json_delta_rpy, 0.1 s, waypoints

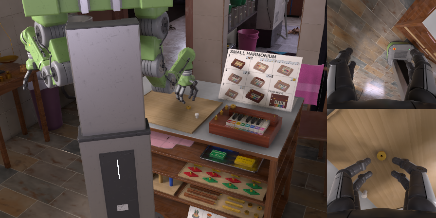R 411 -414 841, 0 0 -100, -40 92 0, 47, tips 19 -31 147, 18 32 146, -18 31 146, -18 -31 146. L 398 349 1011, 0 0 -100, 0 -100 0, 126, tips 18 74 147, 18 -74 147, -18 -74 147, -18 74 147. Base. Camera -1388 -15 1715, 88 -13 -45, -16 -99 -4

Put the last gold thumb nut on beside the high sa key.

{"right": {"position": {"x": 0.6, "y": 1.2, "z": -6.7}, "rotation": {"roll": -0.3, "pitch": 0.1, "yaw": -0.8}, "grip": 0.33, "thumb": {"thumb_x": 0.0, "thumb_y": 5.0, "thumb_z": 0.0}, "index": {"index_x": 0.0, "index_y": -4.0, "index_z": 0.0}, "middle": {"middle_x": 0.0, "middle_y": -5.0, "middle_z": 0.0}, "ring": {"ring_x": 0.0, "ring_y": 4.0, "ring_z": 0.0}}, "left": {"position": {"x": 0.0, "y": 0.1, "z": 0.0}, "rotation": {"roll": 0.0, "pitch": -0.1, "yaw": 0.0}}, "base": {"forward": -0.1, "left": 0.6, "turn_left": 0.0}}
